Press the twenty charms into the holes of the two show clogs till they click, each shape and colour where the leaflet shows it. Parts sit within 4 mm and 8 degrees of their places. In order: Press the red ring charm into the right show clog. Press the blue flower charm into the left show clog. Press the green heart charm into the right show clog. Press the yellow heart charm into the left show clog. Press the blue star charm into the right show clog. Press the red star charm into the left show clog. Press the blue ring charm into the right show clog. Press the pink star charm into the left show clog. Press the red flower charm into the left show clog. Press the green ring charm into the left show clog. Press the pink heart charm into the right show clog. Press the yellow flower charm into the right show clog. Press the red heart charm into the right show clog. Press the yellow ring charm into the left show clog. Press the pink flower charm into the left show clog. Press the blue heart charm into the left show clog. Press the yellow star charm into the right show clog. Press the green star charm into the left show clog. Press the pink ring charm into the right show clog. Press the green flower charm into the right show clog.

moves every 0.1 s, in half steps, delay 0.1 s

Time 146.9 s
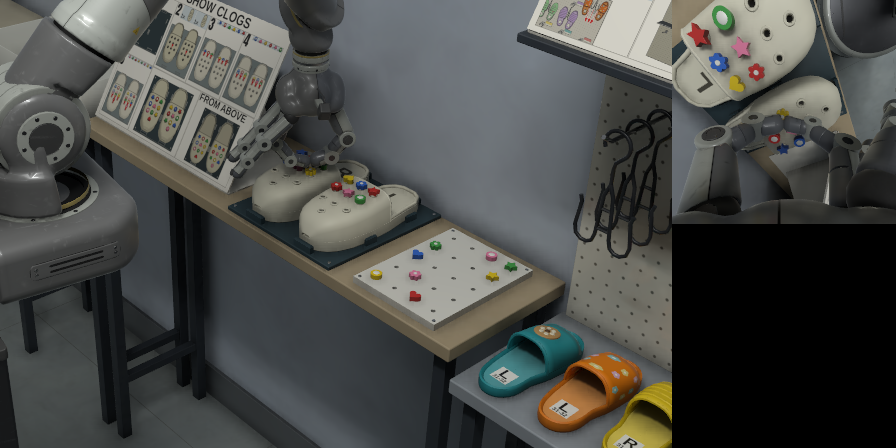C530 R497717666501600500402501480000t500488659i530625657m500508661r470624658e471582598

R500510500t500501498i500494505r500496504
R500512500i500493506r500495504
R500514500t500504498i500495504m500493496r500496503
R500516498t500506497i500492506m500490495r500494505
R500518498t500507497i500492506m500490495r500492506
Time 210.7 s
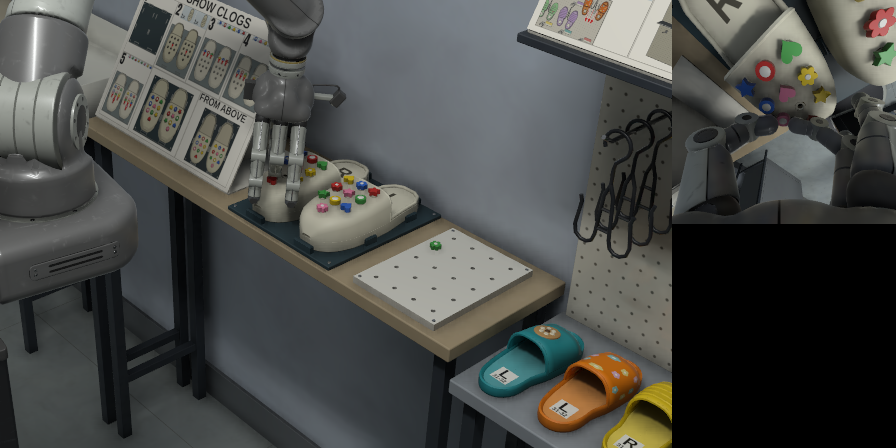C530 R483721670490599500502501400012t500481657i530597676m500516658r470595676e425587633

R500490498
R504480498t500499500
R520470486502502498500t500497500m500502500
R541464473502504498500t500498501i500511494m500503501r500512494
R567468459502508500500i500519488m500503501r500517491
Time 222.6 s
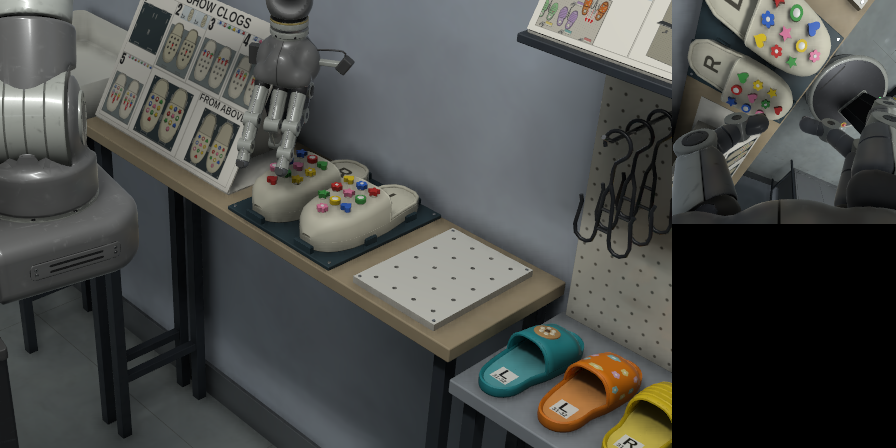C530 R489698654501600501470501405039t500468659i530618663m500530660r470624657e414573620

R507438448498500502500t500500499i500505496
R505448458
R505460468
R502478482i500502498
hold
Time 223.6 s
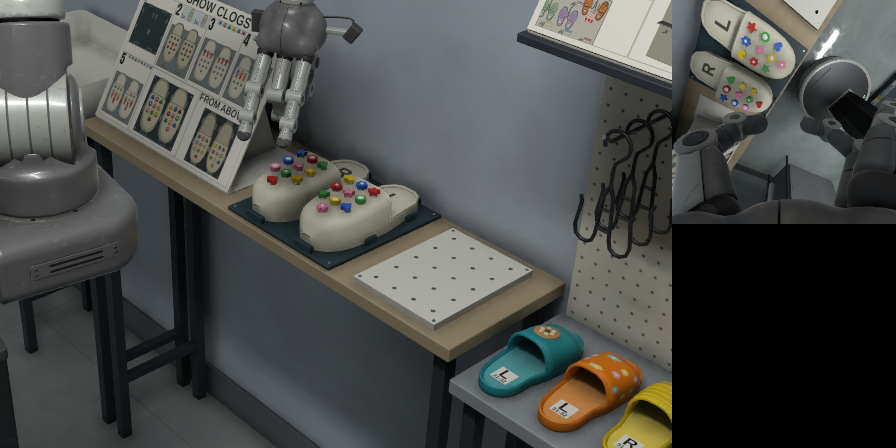C530 R490681640500600500470500405040t500467658i530623659m500531660r470624657e413563604

hold
hold
hold
hold
hold
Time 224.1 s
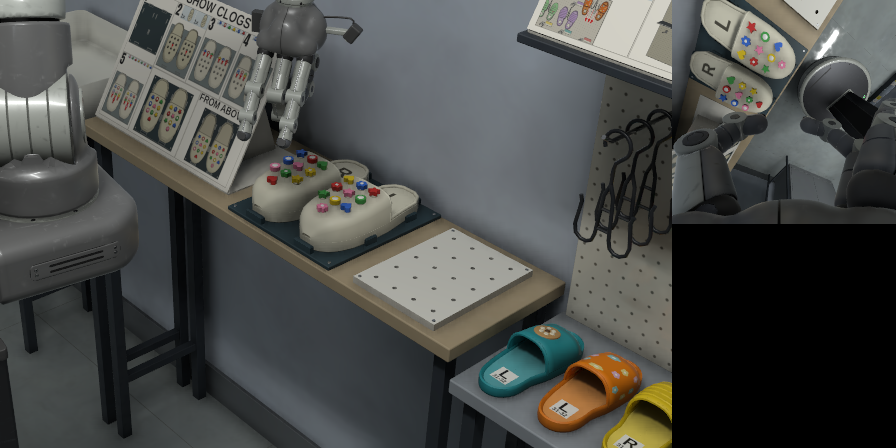C530 R490681640500600500470500405040t500467658i530623659m500531660r470624657e413563604

done
